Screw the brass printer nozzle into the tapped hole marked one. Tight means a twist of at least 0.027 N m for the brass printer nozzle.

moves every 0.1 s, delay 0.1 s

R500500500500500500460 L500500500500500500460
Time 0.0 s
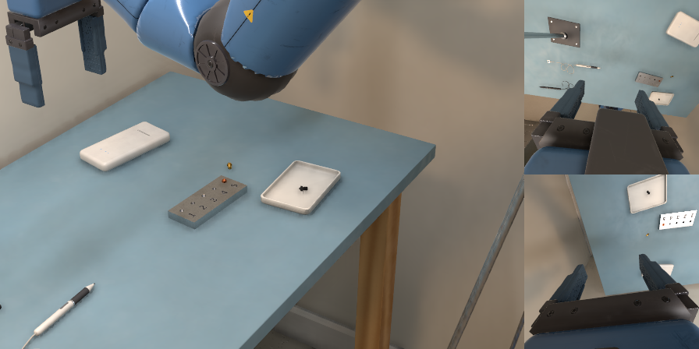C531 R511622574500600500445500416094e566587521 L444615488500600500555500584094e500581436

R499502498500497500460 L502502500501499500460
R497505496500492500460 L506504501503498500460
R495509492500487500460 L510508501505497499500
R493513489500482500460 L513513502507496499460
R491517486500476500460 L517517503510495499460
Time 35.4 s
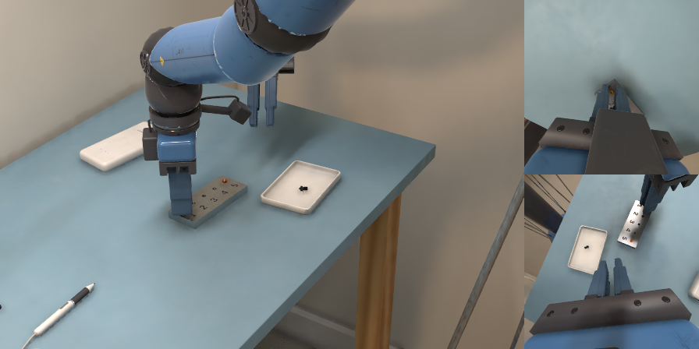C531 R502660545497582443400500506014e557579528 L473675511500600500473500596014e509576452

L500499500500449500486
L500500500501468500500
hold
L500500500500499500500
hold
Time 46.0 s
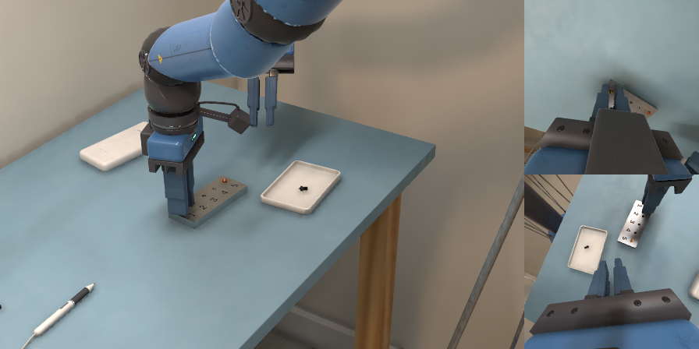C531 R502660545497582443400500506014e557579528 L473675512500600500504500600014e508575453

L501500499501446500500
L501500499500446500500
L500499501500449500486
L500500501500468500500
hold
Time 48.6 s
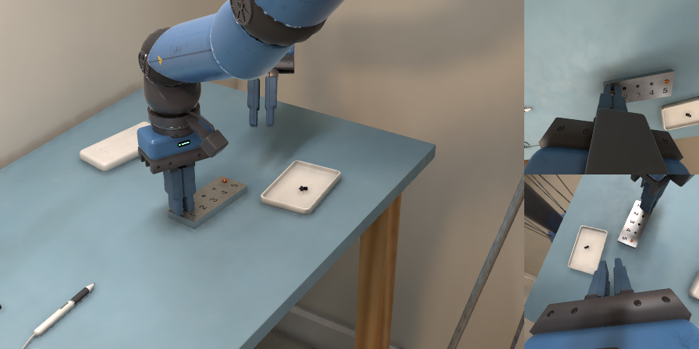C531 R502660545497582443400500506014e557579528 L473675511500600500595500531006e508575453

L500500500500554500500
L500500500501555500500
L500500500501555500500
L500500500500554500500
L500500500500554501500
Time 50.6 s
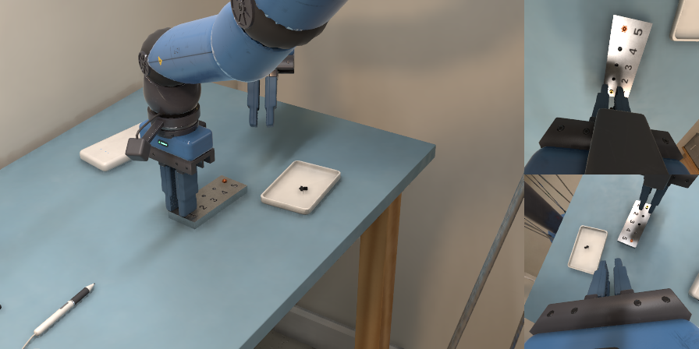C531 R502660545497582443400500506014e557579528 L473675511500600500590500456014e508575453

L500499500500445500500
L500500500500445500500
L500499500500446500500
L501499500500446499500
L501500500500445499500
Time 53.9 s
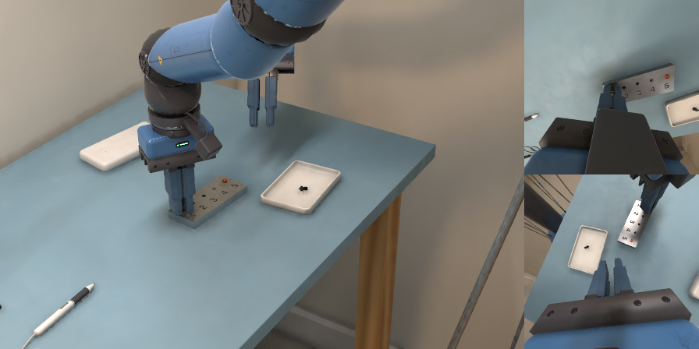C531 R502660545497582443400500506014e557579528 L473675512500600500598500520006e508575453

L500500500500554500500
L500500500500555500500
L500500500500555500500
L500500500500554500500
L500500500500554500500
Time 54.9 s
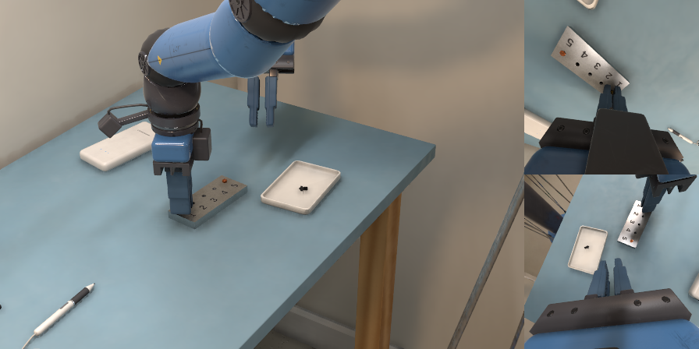C531 R502660545497582443400500506014e557579528 L473675511500600500484500401006e508574453

hold
hold
hold
L500499500500496500500
L500499500500477500500
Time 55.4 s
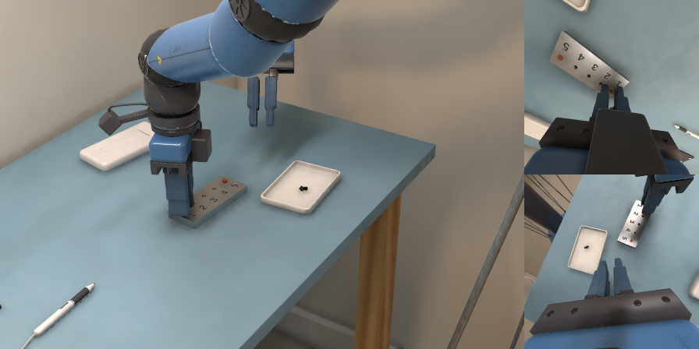C531 R502660545497582443400500506014e557579528 L473675511500600500485500401014e508574454

L500499500500456500500
L500500499500447500500
L500500499500446500500
L501500499500446500500
L501500500500445500500
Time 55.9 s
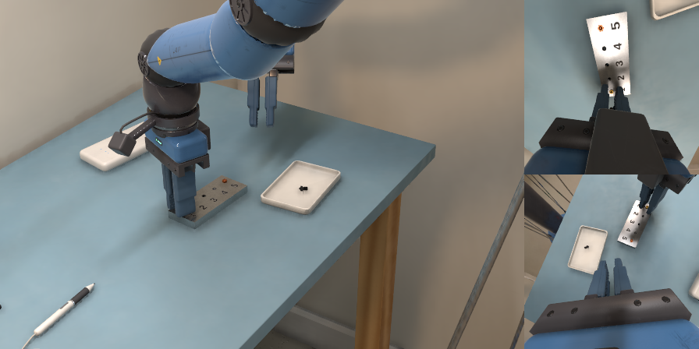C531 R502660545497582443400500506014e557579528 L473675511500600500564500423014e508575453

L500500500500445500500
L500499500500446500500
L500499500500446500500
L500500500500445500500
L500500500500445500500
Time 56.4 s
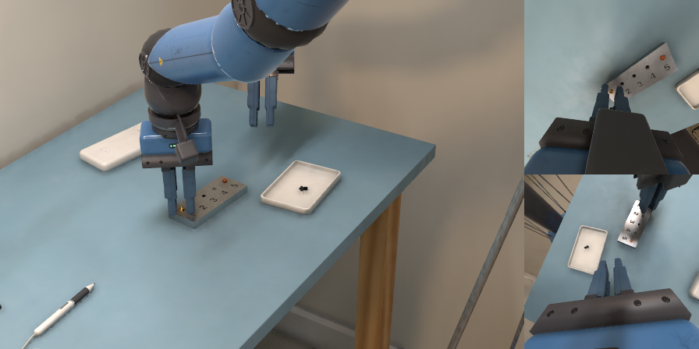C531 R502660545497582443400500506014e557579528 L473675511500600500599500517014e509576452

L500499500500446499500
L500499500500446499500
L500500500500445500500
L501500500500445500500
L501500499500446500500
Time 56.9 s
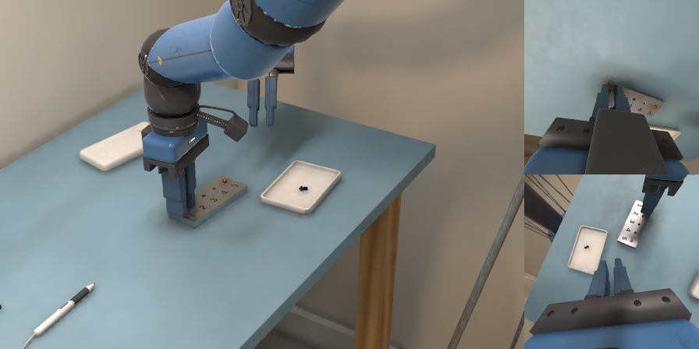C531 R502660545497582443400500506014e557579528 L473675512500600500534500594014e508575453

L500500499500446500500
L500500500500445500500
L500499500500445500500
L500499500500450500500
L500500500500469500500
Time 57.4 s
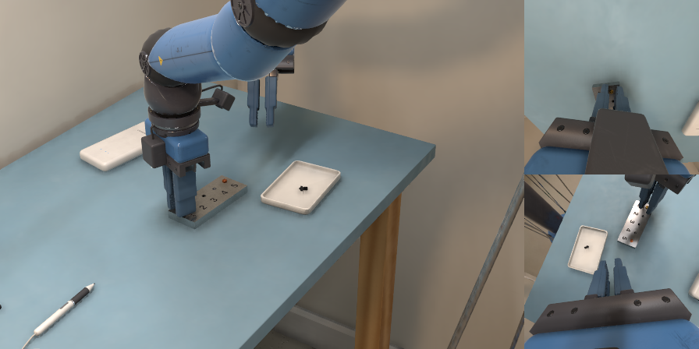C531 R502660545497582443400500506014e557579528 L473675511500600500436500577014e508575453

hold
hold
L500500500500500500500
hold
hold
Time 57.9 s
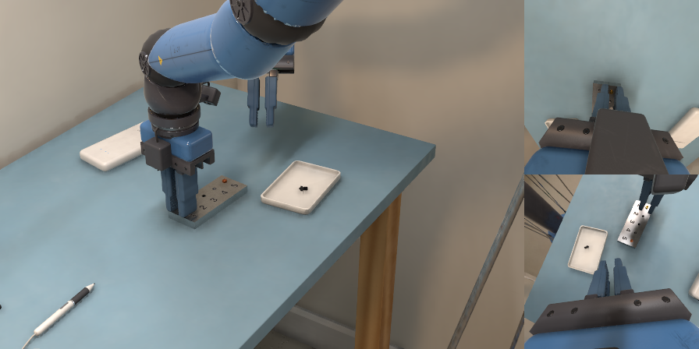C531 R502660545497582443400500506014e557579528 L473675512500600500423500564014e508575453

hold
hold
L501500499
hold
hold
L500499500
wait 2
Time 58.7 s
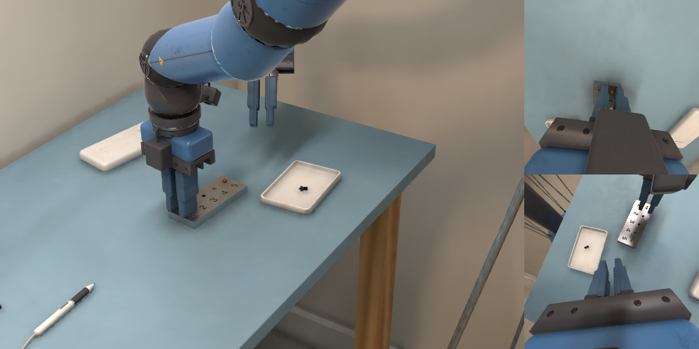C531 R502660545497582443400500506014e557579528 L473675511500600500424500564014e508575453

hold
L500499500500500500486
hold
hold
hold
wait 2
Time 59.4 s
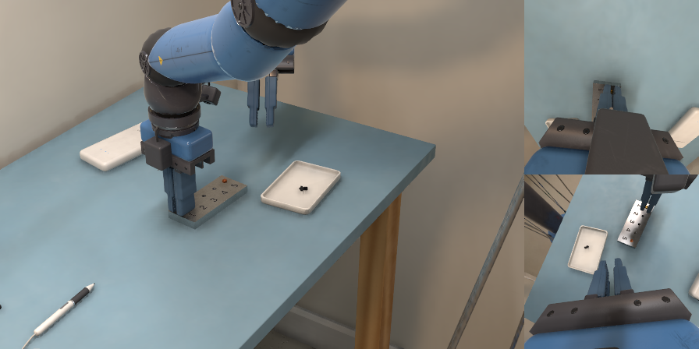C531 R502660545497582443400500506014e557579528 L473675511500600500424500564006e509575453

hold
L500501500
hold
hold
hold
L500501500501523500500
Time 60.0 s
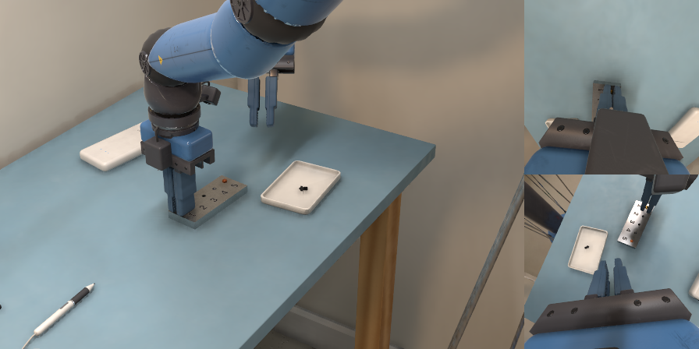C531 R502660545497582443400500506014e557579528 L473675511500600500424500564006e508575453

L500501500501547500500
L500501500500554500500
L500501500500555500500
L500501500500555500500
L500501500500555500500
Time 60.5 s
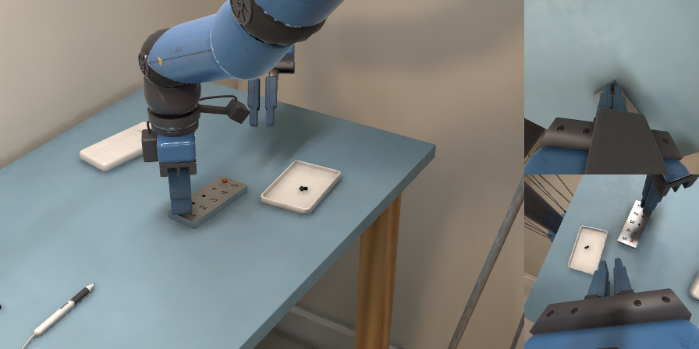C531 R502660545497582443400500506014e557579528 L473675511500600500510500600006e508575453

L500501500500555500500
L500501500501555500500
L500501500501555500500
L500501500500555501500
L500501500500555501500
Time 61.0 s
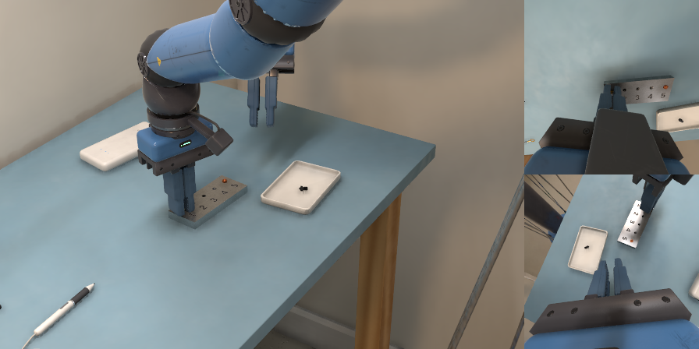C531 R502660545497582443400500506014e557579528 L473675511500600500591500541006e508575453

L500501500500556500500
L500501500500556500500
L500501500501555500500
L500501500501555500500
L500501500500555501500
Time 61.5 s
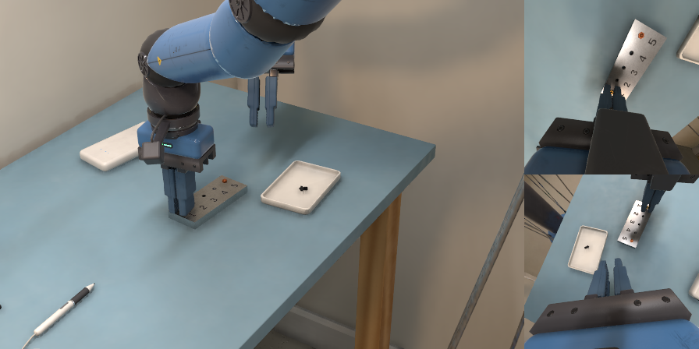C531 R502660545497582443400500506014e557579528 L473675511501600500581500441006e508574453

L500501500500555501500
L500501500501555500500
L500501500501555500500
L500501500500551500510
L500500500500532500508
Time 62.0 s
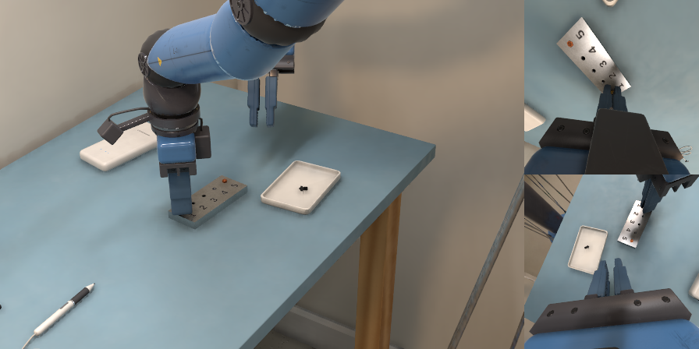C531 R502660545497582443400500506014e557579528 L473676511501600500492500400006e508574454

hold
hold
L500500500500496500500
L500499499500477500500
L500499499500456500500
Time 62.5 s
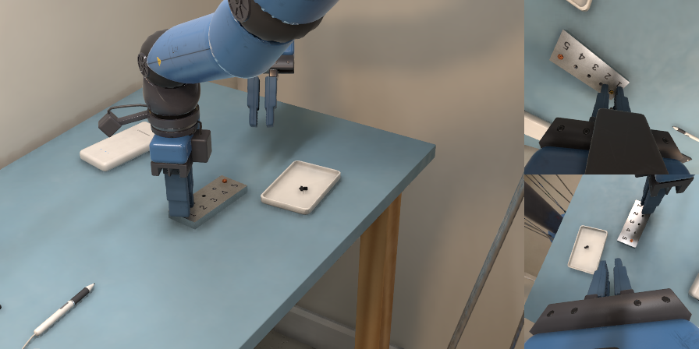C531 R502660545497582443400500506014e557579528 L473675511501600500498500400014e508575453

L501500500500447500500
L500500500500446500500
L500500500500446500500
L500500500500445500500
L500499500499445500500
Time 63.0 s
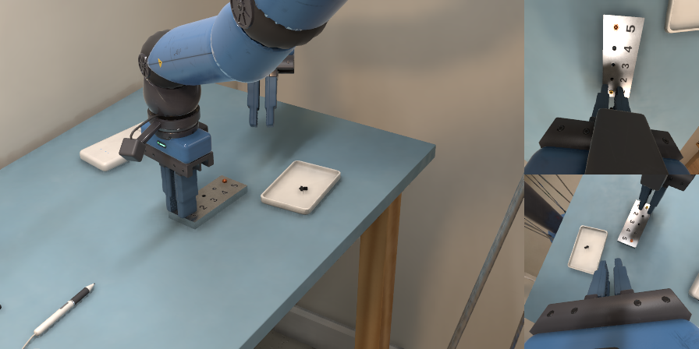C531 R502660545497582443400500506014e557579528 L473676511500600501579500438014e508575452

L500499500499446499500
L500499500500446500500
L501500499500445500500
L501500499500445500500
L500499500500445500500
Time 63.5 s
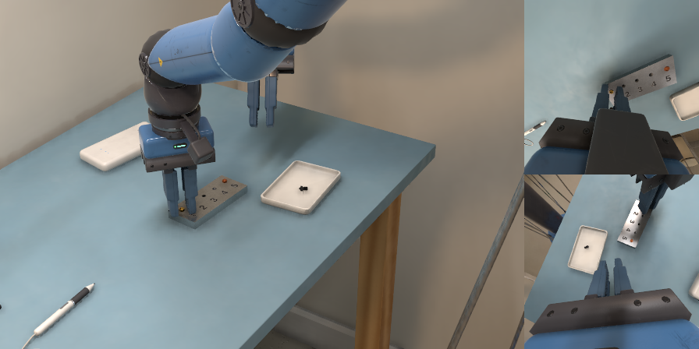C531 R502660545497582443400500506014e557579528 L473676511500600500588500547014e508575452

L500500500500446499500
L500500500500446499500
L500500500500445500500
L500500500500445500500
L500499500500446500500
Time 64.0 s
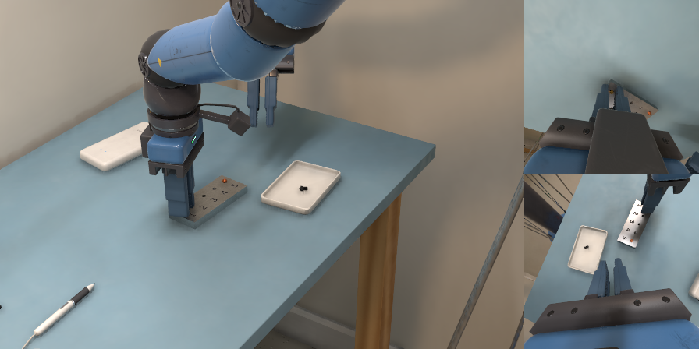C531 R502660545497582443400500506014e557579528 L473676511500600500514500599014e508575453

L500499500500446500500
L501500500500445500500
L500500500500449500500
L500500500500469500500
hold
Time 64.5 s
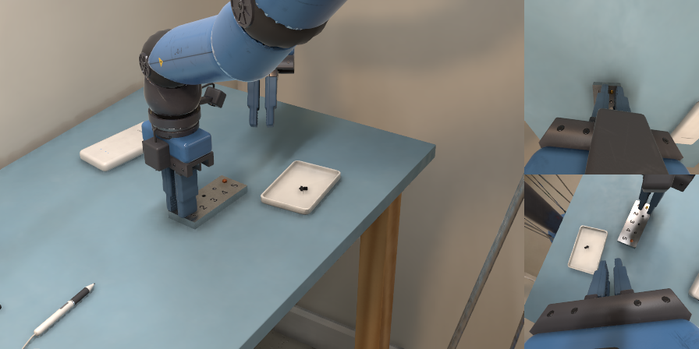C531 R502660545497582443400500506014e557579528 L473676511500600500424500566014e508575453

L500499500500498500500
hold
hold
L501500499500501500500
L501500499500501500486
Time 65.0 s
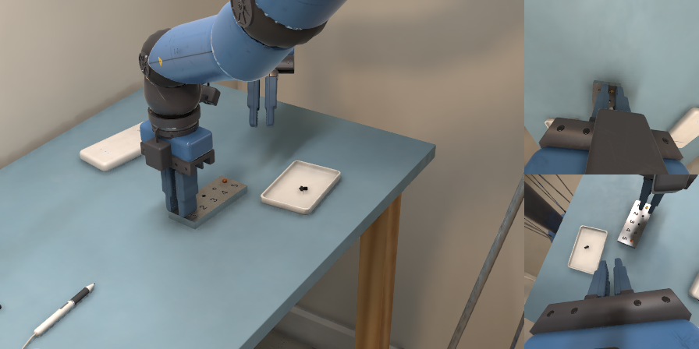C531 R502660545497582443400500506014e557579528 L473675511500600500424500564014e509576452

hold
hold
hold
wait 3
L500500500
hold
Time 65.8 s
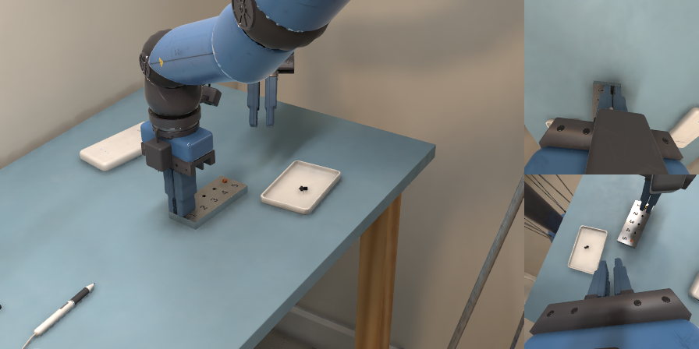C531 R502660545497582443400500506014e557579528 L473676511500600500424500565006e509576452

hold
L500501500500522500500
L500501500500544500500
L500501500500551500500
L500501500500552500500
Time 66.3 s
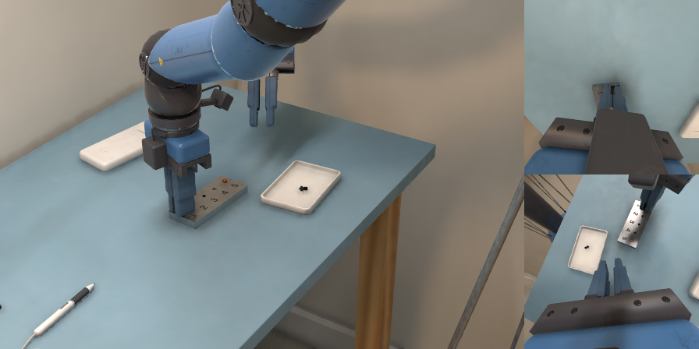C531 R502660545497582443400500506014e557579528 L473676511500600500449500586006e508575453

L500501500500552500500
L500501500500552500500
L500501500500552500500
L500501500500552500500
L500501500500552500500
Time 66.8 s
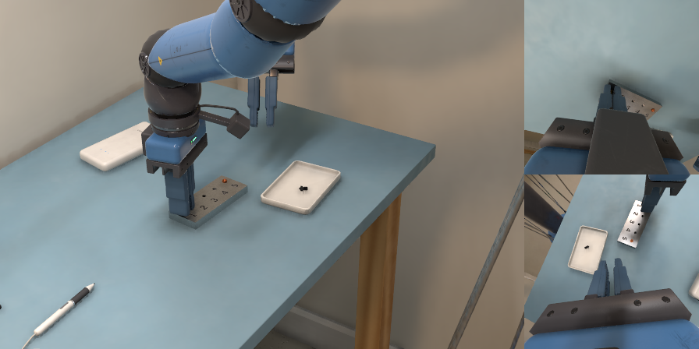C531 R502660545497582443400500506014e557579528 L473676511500600500543500590006e508574453

L500501500500552500500
L500501500500552500500
L500501500501552500500
L500501500501552500500
L500501500500552500500
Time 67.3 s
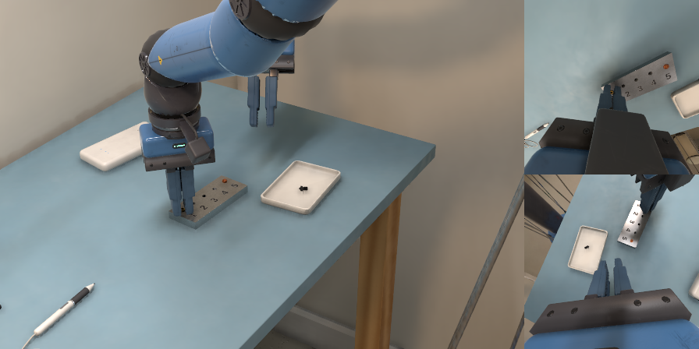C531 R502660545497582443400500506014e557579528 L474676511500600500599500513006e508574453

L499501500500552500500
L499501500500552500500
L500501500501552500500
L500501500501551500500
L500501500500545500500
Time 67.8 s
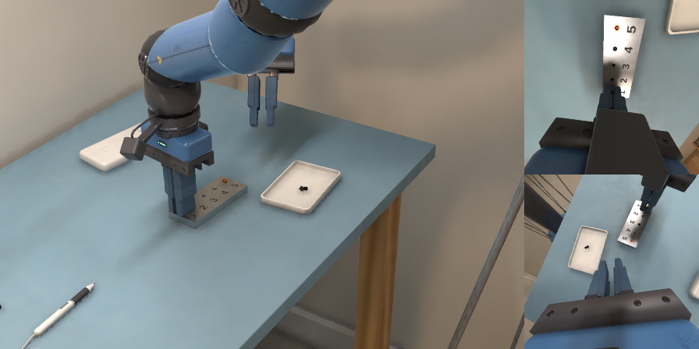C531 R502660545497582443400500506014e557579528 L473676511501600500558499418006e508574454

L500501500500539501500
L500501500501533501500
L500501499500527500500
L500501499500523500500
L500501499500520500500
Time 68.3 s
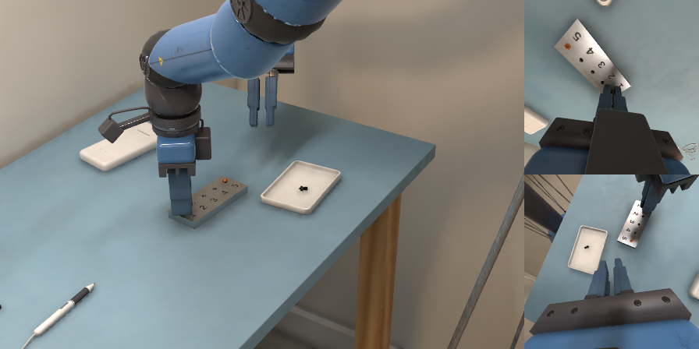C531 R502660545497582443400500506014e557579528 L473676511500600500496500400007e508574454

L500500500500512500500
hold
hold
L500500500500500500510
hold
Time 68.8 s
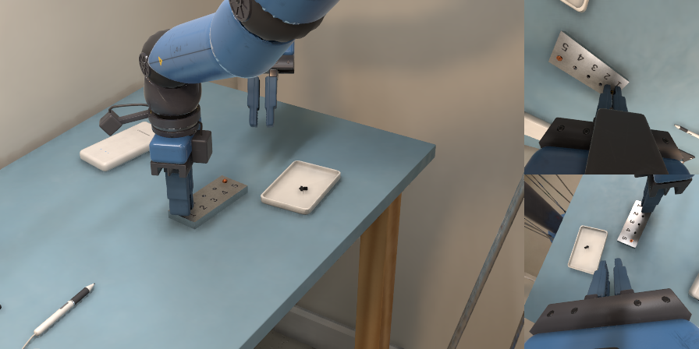C531 R502660545497582443400500506014e557579528 L473676511500600500482500402007e508574454

hold
hold
L500499500
L500493500
L500485500500500500523
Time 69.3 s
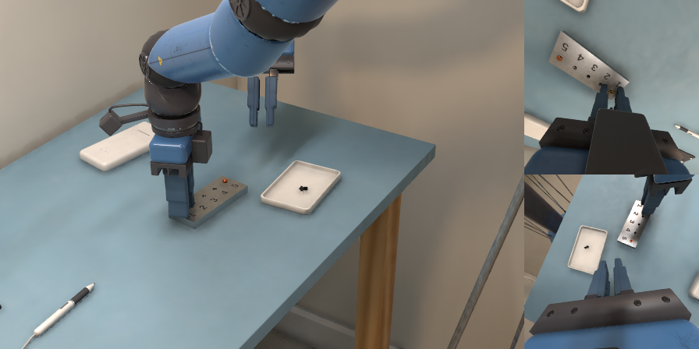C531 R502660545497582443400500506014e557579528 L473676511500600500482500402017e508574454

L501477499
L501471499
L501470499
L500472499
L500478500
